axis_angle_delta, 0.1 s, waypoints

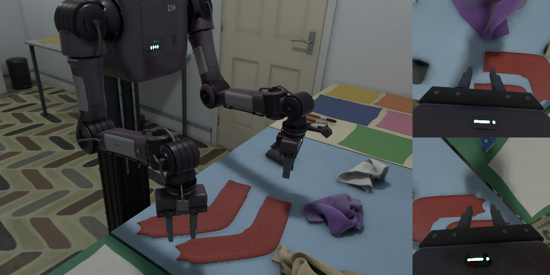R 450 -290 872, 0 0 -100, -66 -75 0, 41. L 536 99 891, 0 0 -100, 22 -98 0, 40. Base. Camera 853 -743 1425, -53 72 -45, 80 60 2

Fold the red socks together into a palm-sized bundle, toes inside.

right position: 0.0 0.2 0.1; rotation: -0.86 0.46 -0.20 0.2
left position: 0.0 0.2 0.0; rotation: -0.99 -0.01 0.13 0.2
base: 0.0 -4.5 0.0
